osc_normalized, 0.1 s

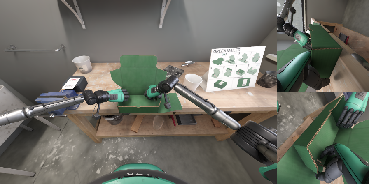R 515 -118 24, 41 -34 -85, 19 94 -28, 54, tips 15 13 125, 23 68 123, 0 98 124, -13 100 122, -26 86 109. L 509 108 31, 70 -8 -71, 6 100 -6, 41, tips 15 -18 125, 21 -75 126, 4 -72 125, -13 -73 122, -28 -76 109. Base. Head 0 43. Camera 98 -1 503, 70 0 -71, 0 -100 0

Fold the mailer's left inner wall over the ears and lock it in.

[0.000, 0.000, 0.000, 0.000, 0.000, 0.000, -0.68, 0.000, 0.000, 0.000, -0.005, 0.026, -0.002, 0.001, 0.012, -0.001, 0.003, -0.008, 0.000, -0.003, 0.010, -0.004, 0.000, 0.000, 0.000, 0.000, 0.000, 0.000, -0.48, 0.001, 0.027, 0.001, 0.000, -0.026, 0.000, 0.000, -0.039, -0.001, 0.000, -0.034, 0.000, 0.000, -0.025, -0.003, 0.000, 0.000, 0.000, 0.000, 0.000]
